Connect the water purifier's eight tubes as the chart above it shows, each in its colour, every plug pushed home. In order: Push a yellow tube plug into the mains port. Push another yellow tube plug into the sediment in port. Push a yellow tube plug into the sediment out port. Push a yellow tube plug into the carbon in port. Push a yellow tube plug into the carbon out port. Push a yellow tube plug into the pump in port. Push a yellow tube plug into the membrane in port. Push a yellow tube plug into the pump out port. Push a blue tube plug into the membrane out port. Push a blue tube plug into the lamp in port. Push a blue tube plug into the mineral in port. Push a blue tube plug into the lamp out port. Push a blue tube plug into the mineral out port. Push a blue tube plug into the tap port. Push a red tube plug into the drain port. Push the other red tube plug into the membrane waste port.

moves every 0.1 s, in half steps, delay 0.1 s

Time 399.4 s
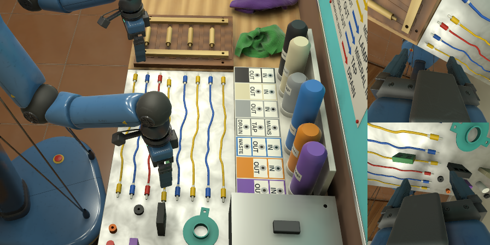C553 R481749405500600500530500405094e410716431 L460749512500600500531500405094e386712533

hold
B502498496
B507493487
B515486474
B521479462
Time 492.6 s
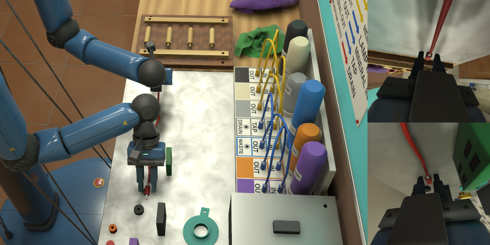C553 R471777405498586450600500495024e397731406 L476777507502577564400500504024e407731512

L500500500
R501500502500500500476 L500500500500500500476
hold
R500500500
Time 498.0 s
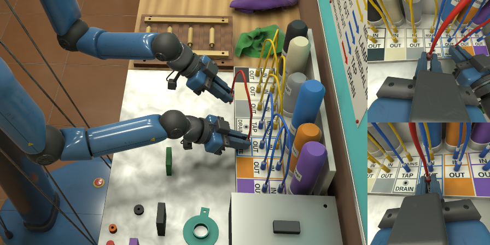C553 R540765435586550510512500401012e412730410 L528748462574564480474500404012e416730508

R491552497497500514500
R491550497498500516500
R491552497
R491548497
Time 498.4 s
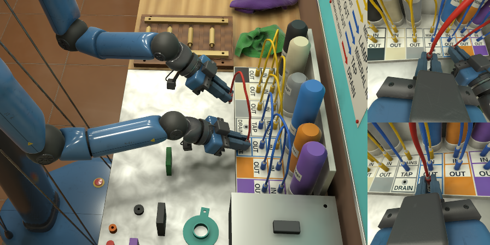C553 R540766435586550510512499401012e413729410 L528748462574564480474500404012e416730508

R496524498498500508500
R499500498499500503500
R500496500500500500500
R500494500
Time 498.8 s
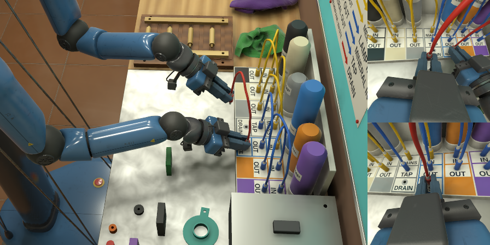C553 R540766435586550511513500401012e412730410 L529749462574564480474500404012e416730508

hold
hold
hold
R500498500500500500507
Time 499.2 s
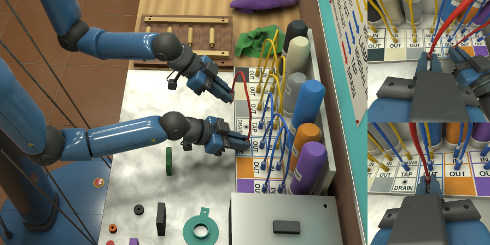C553 R540767435586550511513500401012e412730410 L529748462574564480474500404012e416730508

R498500501500500500512
hold
hold
R499502498
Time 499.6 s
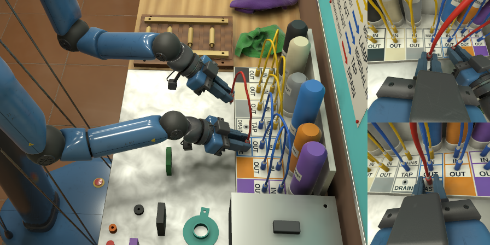C553 R540766435586551511513500401024e412730410 L529748462574564480474500404012e416730508

R497500499
R486482500499500503500
R472462497499500506500 L502500499
R457446490500500507500 L515504497
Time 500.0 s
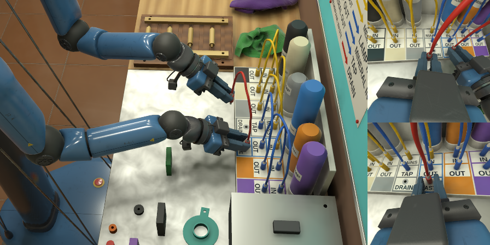C553 R539765435585551511513500401024e411730410 L529749462574564480474500404012e416730508

R449438481499498510500 L528510491
R451440470497498514500 L529522479
R462450460497498517500 L524534467
R485472469498498516500 L517532465
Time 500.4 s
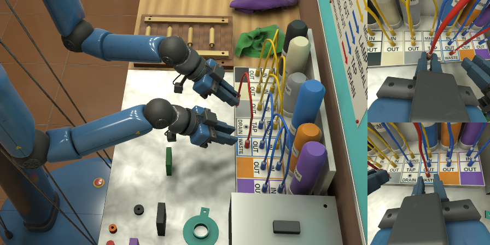C553 R528752431581558511513500401024e404731408 L534751460574564480474500404012e420729506

R505492485499500510500 L511526466
R509498496499500506500 L504514481
hold
hold
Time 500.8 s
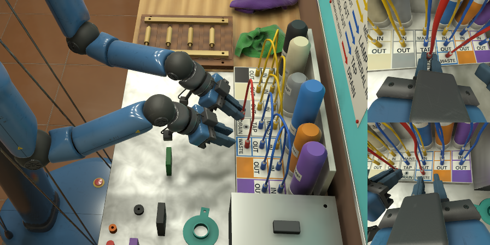C553 R527748427576565511514500401024e406731408 L537757453574564480474500404012e423728503

hold
R499500498 L500500500
hold
hold
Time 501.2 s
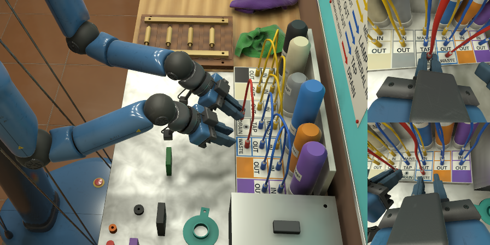C553 R527748427575565511514500401024e406731408 L536757453574564480474500404012e423728503

R502502499
hold
hold
hold
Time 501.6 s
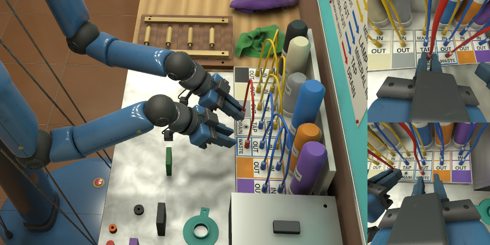C553 R527749427575565511514500401024e406731408 L536757453574564480474500404012e423728503

L513510498500498500500
L524522496
R500500500 L519524497
L509522499
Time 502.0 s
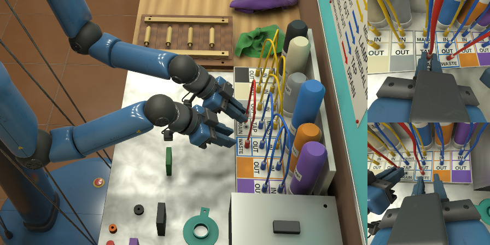C553 R527748427575565511514500401024e406730408 L540760453574564480474500403012e426728502

L500518500
L498514501
L497514502501500502500
L497514502
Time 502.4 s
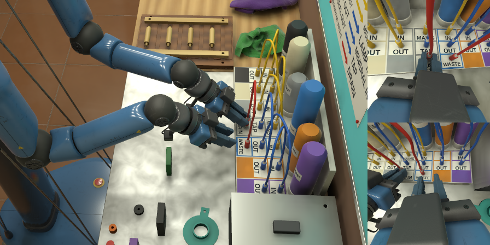C553 R527748427575565511514500401024e406731408 L540764453574564480474500403012e426727502

L497514502502500503500
R500500500
hold
hold
L497520502502500506500
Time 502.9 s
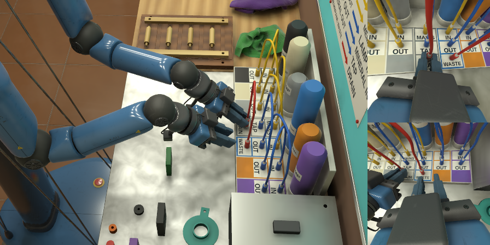C553 R527748426576565511514500401024e406730408 L540764453574564480474500403012e426727502

L495530503
L493534504503500508500
L492542505505500511500
L492548505
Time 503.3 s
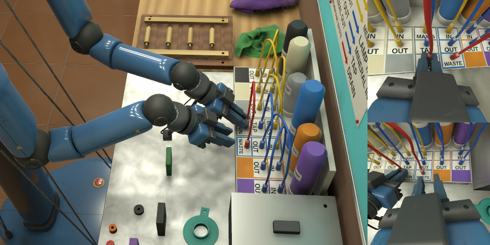C553 R526748427576565511514500401024e406730408 L540766453574564480474500403012e427727502

L492552505504500514500
L492548505
L492542505
L497520502502500506500
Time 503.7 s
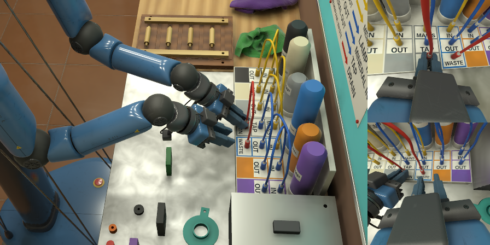C553 R526748427576564511514499401024e406730408 L540767453574564480474500403012e427727502

L500498500500500500500
L500492500500500500500
hold
hold
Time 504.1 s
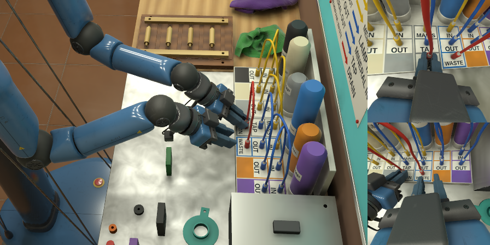C553 R527749426575565511514500401024e406731408 L540767453574565480474500403012e426728502

hold
L500494500499500498507
L500496500499500498512
L500498500
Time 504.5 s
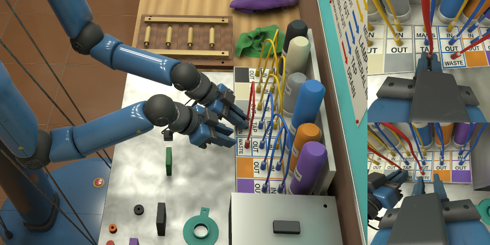C553 R527748426575565511514500401024e406731408 L540767453574565480474500403014e426727502

hold
hold
R497500499 L494500502
R478494500 L474490505
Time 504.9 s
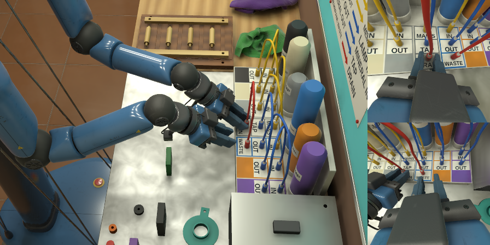C553 R527748427575565511514500401024e406730408 L540766453574564480474500403024e426727502

R455486501500502500500 L452480510501498502500
R440480499501506504500 L432472523502494506500
R433482496500508512512 L422464534502490511512
R438488493498512516500 L424460545503488515500
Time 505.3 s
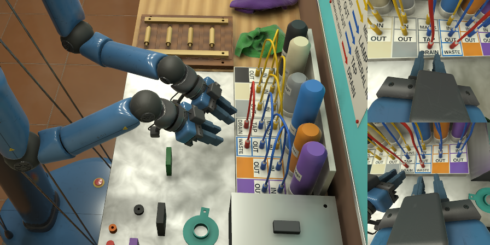C553 R517745426574567509511500401024e400731407 L529761456573566483477500403024e419729506

R447492489499514517525 L430460553502486518525
R456496488501514516500 L436460559502486518500
R461500488501512516521 L439462564504486517521
R464502485500510514500 L442462564503488515500
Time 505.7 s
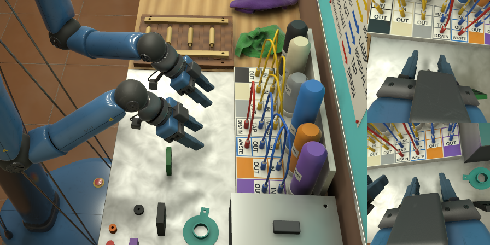C553 R505744424566575502501501400055e395731406 L513752468565575491487499401055e409731511

R468502485499510513500 L449464560502488513500
R476500489499508510500 L461472550502490511500
R486502493500504507500 L472480538503494508500
R494502494499502503500 L487490520
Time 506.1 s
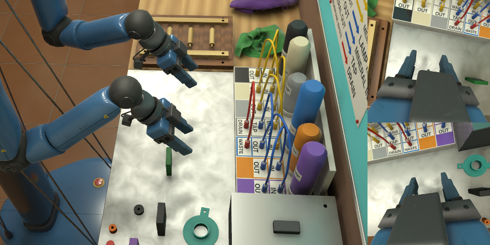C553 R499744421559581498495501400056e394731406 L502745480559581496494499400057e403731514

hold
hold
hold
hold
hold
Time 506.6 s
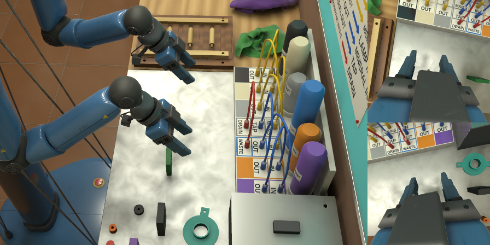C553 R498744421559581497495500400056e394731406 L502744482558581497495500400057e402731515

R499498503
hold
hold
hold
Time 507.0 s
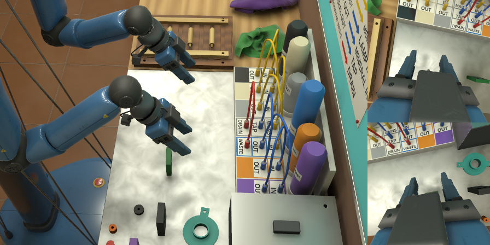C553 R498744421559581497495500400056e394731406 L502744482558581497495500400057e402731515

hold
hold
hold
hold
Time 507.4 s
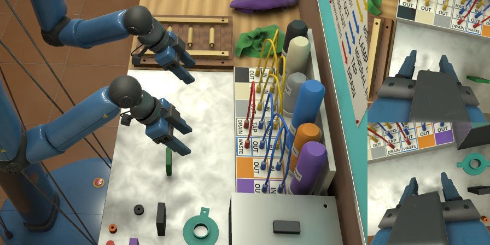C553 R498744421559581497495500400056e394731406 L502744482558581497495500400057e402731515

hold
hold
hold
hold
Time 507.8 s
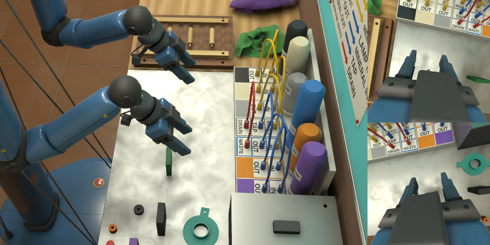C553 R498744421559581497495500400056e394731406 L502744482558581497495500400057e402731515

done
